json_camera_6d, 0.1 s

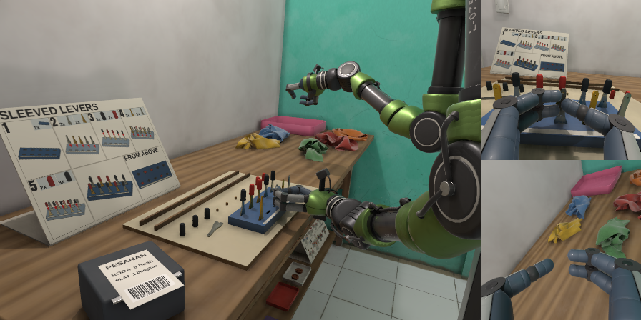R 213 -230 1243, -33 26 91, 92 30 25, 19, tips 0 -18 130, 12 18 130, -12 17 131. L 90 81 832, -88 -17 45, 48 -21 85, 0, tips 0 9 129, 12 -7 131, -12 -8 131. Base. Camera 364, 4 -96 -27
{"right": {"position": [0.213, -0.230, 1.243], "rotation": [0.209, -0.919, 0.334, 0.922, 0.299, 0.247], "gripper": 0.019, "thumb": [0.000, -0.018, 0.130], "index": [0.012, 0.018, 0.130], "middle": [-0.012, 0.017, 0.131]}, "left": {"position": [0.090, 0.081, 0.832], "rotation": [0.048, -0.964, -0.261, 0.478, -0.208, 0.854], "gripper": 0.000, "thumb": [0.000, 0.009, 0.129], "index": [0.012, -0.007, 0.131], "middle": [-0.012, -0.008, 0.131]}, "base": [0.000, 0.000, 0.000]}

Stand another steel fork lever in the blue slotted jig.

{"right": {"position": [0.213, -0.230, 1.243], "rotation": [0.209, -0.919, 0.335, 0.922, 0.299, 0.247], "gripper": 0.018, "thumb": [0.000, -0.018, 0.130], "index": [0.012, 0.018, 0.130], "middle": [-0.012, 0.017, 0.131]}, "left": {"position": [0.090, 0.081, 0.831], "rotation": [0.048, -0.964, -0.261, 0.478, -0.208, 0.854], "gripper": 0.006, "thumb": [0.000, 0.013, 0.129], "index": [0.012, -0.011, 0.131], "middle": [-0.012, -0.012, 0.131]}, "base": [0.000, 0.000, 0.000]}
